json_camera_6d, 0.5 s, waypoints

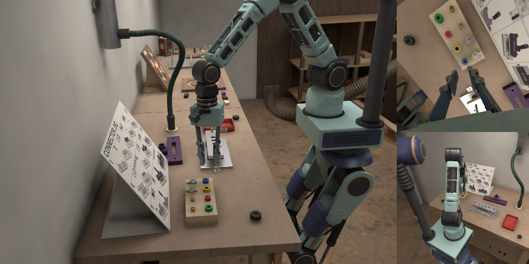R 34 86 1117, 4 93 36, -97 -5 23, 30. Base. Camera 1503, -5 -91 -40
{"arm": {"position": [0.034, 0.086, 1.117], "rotation": [-0.232, 0.357, -0.905, -0.972, -0.046, 0.231], "gripper": 0.030}, "base": [0.000, 0.000, 0.000]}

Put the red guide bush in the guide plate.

{"arm": {"position": [0.023, 0.144, 1.017], "rotation": [-0.346, 0.394, -0.851, -0.937, -0.098, 0.335], "gripper": 0.031}, "base": [0.000, 0.000, 0.000]}
